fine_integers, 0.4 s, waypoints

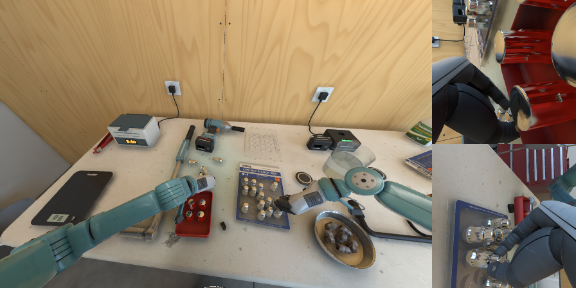R 440 -184 56, 44 36 -82, -60 80 3, 3, tips 15 33 124, 16 58 125, 7 45 62. L 513 99 16, 59 26 -77, -41 91 0, 11, tips 15 -28 125, 15 -65 126, 6 -43 74. Base. Head 6 43. Camera 190 9 534, 73 8 -68, 11 -99 0
44006,-18439,5573,-7944,24295,2938,332,1490,3336,12390,1579,5821,12502,679,4517,6242,51294,9871,1583,-5123,24007,1833,1147,1545,-2769,12482,1502,-6498,12568,637,-4333,7397,0,0,0,1058,7495

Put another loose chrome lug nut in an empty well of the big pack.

44007,-18441,4873,-7937,24293,2919,0,1752,5012,11801,1854,4315,11925,677,4516,6227,51323,9941,1360,-5130,24012,1826,0,1503,-3682,12478,1565,-5506,12587,637,-4361,7360,-4,-18,0,1067,7496
